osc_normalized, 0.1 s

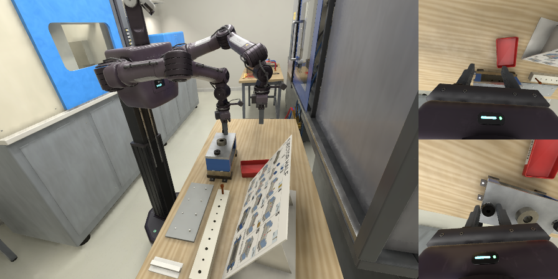R 400 99 147, 0 0 -100, 56 -83 0, 37. L 589 106 238, 0 0 -100, 25 -97 0, 62. Base. Camera 806 -739 624, -45 75 -49, 88 47 -10

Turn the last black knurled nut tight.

[0.000, 0.000, 0.000, 0.000, 0.000, 0.306, 0.33, 0.000, 0.000, 0.000, 0.000, 0.000, 0.000, -0.12, 0.000, 0.000, 0.000]
